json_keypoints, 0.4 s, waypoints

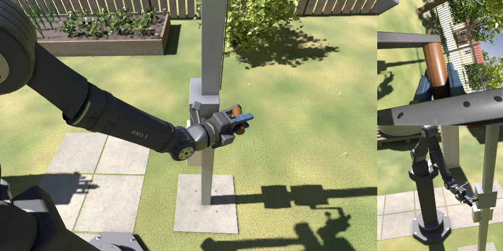R 246 681 977, 25 96 -16, 13 13 98, 27. Camera 467 276 1462, -51 42 -75, 67 74 -4
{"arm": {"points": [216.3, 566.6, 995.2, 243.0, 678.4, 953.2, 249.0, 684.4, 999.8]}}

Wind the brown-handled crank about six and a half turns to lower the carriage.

{"arm": {"points": [240.0, 590.9, 893.1, 268.7, 704.3, 864.7, 271.2, 706.8, 884.4]}}
